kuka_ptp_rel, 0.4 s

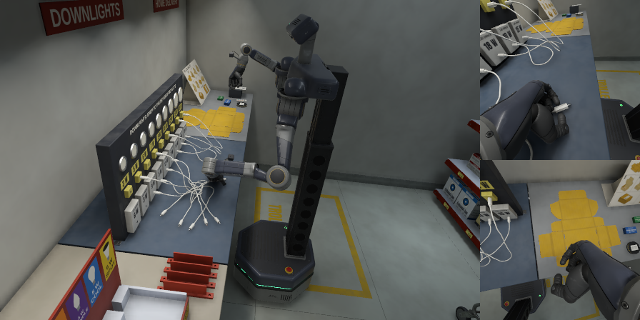R joints 91 85 -65 101 95 -103 54, 355 -386 300, -27 51 -82, 69 -48 -53, 10, tips 17 29 107, 18 65 108, 7 43 74, -10 40 66, -22 39 60. L joints 78 40 -96 84 86 -77 -48, 350 174 -4, -41 -22 -88, -48 88 0, 10, tips 17 -29 106, 18 -65 108, 6 -44 74, -10 -40 66, -21 -39 59. Torso joints 641. Base. Camera 227 1400 850, 3 -86 -50, -99 -8 8

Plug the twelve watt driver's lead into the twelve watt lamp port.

R: PTP_REL {A1 -0.06, A2 0.02, A3 -0.01, A4 -0.03, A5 0.00, A6 0.00, A7 0.03}
L: PTP_REL {A1 0.01, A2 -0.01, A3 0.01, A4 -0.17, A5 0.03, A6 -0.01, A7 -0.17}
L: GRIP(4.6)
L: SET_thumb({thumb_x 0.5, thumb_y -4.5, thumb_z -0.5})
L: SET_index({index_x 0.7, index_y 4.5, index_z -0.3})
